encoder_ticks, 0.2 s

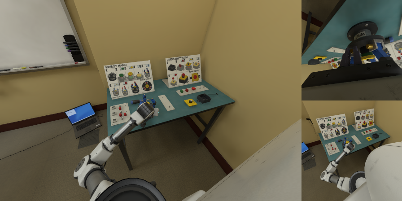R joints -37 54 79 131 -37 -89 -39, 681 -253 932, 54 -41 -74, 60 80 0, 11. Torso joints 652. Base. Head -26 41. Camera 246 -37 1453, 68 -33 -65, -44 -90 0
1626,2660,2943,3541,1623,1039,1602,11,652,0,0,2048,1754,2512

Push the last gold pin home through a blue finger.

1635,2662,2939,3529,1624,1044,1603,0,652,0,0,2048,1756,2512
